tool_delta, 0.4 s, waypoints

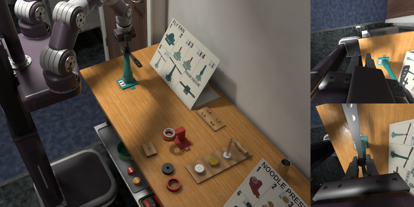R -149 1095 1420, 0 100 0, 87 0 49, 25. L -411 1061 1548, 0 100 0, 98 0 19, 24. Base. Camera 2121, 0 72 69, 100 0 0

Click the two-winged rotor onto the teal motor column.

R500499511501500500475 L501501500500500500500 B500500500
